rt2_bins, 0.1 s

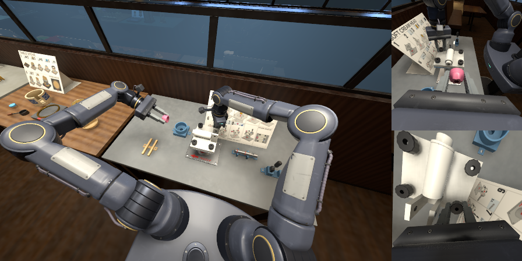R 512 43 170, 0 0 -100, 91 41 0, 28. L 415 290 281, 0 -87 -50, -100 0 0, 34. Base. Camera 45 23 743, 58 17 -79, 28 -96 0

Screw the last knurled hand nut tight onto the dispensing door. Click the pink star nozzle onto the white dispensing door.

0 128 127 128 128 128 83 220 128 128 128 128 128 128 201 128 128 128
